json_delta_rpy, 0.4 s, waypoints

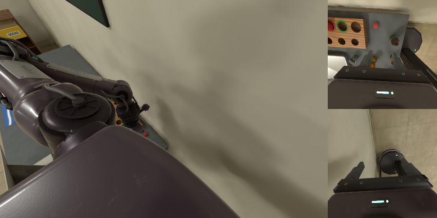R 155 -466 251, 0 0 -100, -100 0 0, 110. L 193 368 190, -1 3 -100, -3 -100 -3, 56. Base. Head 48 54. Camera 101 54 803, 40 44 -81, 74 -67 0

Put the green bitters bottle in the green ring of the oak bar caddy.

{"right": {"position": {"x": 0.2, "y": -0.1, "z": -0.1}}, "left": {"position": {"x": 9.4, "y": -56.2, "z": -51.6}, "rotation": {"roll": -1.6, "pitch": -0.4, "yaw": 2.2}}}
